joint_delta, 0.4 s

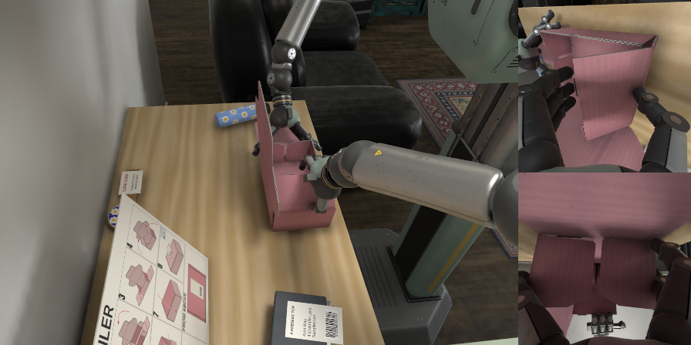R joints 59 49 -112 89 -17 23 -65, 412 -120 41, -6 75 -66, -98 -16 -10, 126, tips 0 -103 125, 23 65 146, 0 102 129, -23 72 146. L joints 75 56 -115 119 -29 -8 48, 396 106 145, 8 -56 -83, 4 83 -55, 78, tips 0 48 145, 23 -49 147, 0 -48 147, -23 -49 147. Torso joints 872. Base. Camera 618 734 852, -10 -69 -72, -99 11 3

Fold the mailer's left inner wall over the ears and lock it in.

R491498499496518488484500t500502502i500495502m500499500r500487504 L492535503489501529467498t500499500i500500500m500500500r500500500 B500500500
